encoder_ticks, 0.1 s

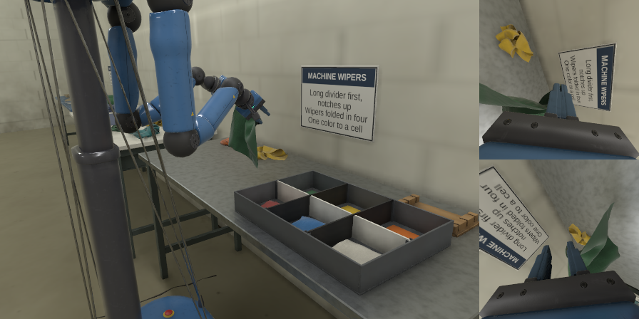R joints -30 -7 124 -8 -62 -51, 504 -4 279, 77 30 -57, -64 30 -71, 32. L joints -2 -11 135 2 -61 -114, 528 190 336, 88 -7 -46, 40 -40 82, 2. Torso joints 815. Base. Camera -281 -1105 512, 50 82 -29, 85 -53 -5
1708,1966,3461,1957,1342,1470,32,2022,1919,3579,2074,1358,754,2,815,0,0,2048

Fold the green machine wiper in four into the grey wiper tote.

1757,1957,3457,2063,1334,1477,32,2021,1917,3587,2078,1361,710,0,815,0,0,2048
